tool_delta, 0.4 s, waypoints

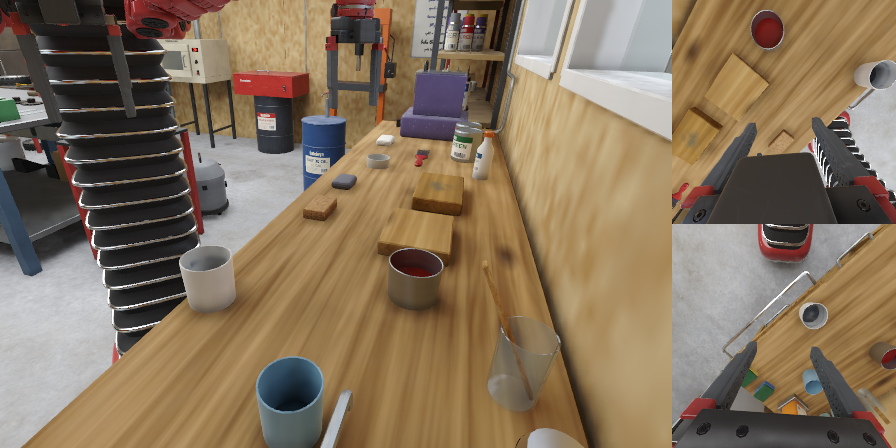R -316 89 493, 1 100 1, 90 -1 43, 74. L 36 105 729, 2 100 -2, -89 1 -46, 77. Camera 442, 1 45 89, 100 -2 0

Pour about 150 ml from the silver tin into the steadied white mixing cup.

R509516532487506527494 L554476560508524484494
